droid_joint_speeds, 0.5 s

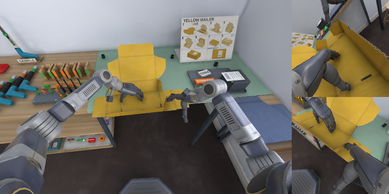R joints 58 42 -72 92 59 -79 9, 465 -170 818, -33 27 -90, 91 34 -23, 96, tips 15 -37 106, 20 128 108, 4 130 108, -13 131 105, -30 124 85. L joints 23 59 -72 51 89 -61 -73, 586 62 774, 12 -2 -99, -7 100 -2, 96, tips 15 13 122, 21 -106 124, 4 -107 125, -13 -107 122, -28 -103 103. Torso joints 544. Base. Camera 105 -3 1400, 62 -3 -78, -4 -100 0

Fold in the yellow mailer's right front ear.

[-0.19, -0.05, -0.11, 0.11, -0.12, 0.05, 0.22, 0.00, 0.000, 0.000, 0.000, 0.002, 0.001, -0.002, 0.000, 0.000, 0.000, 0.000, 0.000, 0.000, 0.000, 0.000, 0.000, 0.00, 0.00, 0.00, 0.00, 0.00, 0.00, 0.00, 0.07, 0.000, 0.000, 0.000, 0.000, 0.000, 0.000, 0.000, 0.002, 0.003, 0.000, 0.000, 0.000, 0.000, 0.000, 0.000, 0.000, 0.000, 0.000, 0.000]
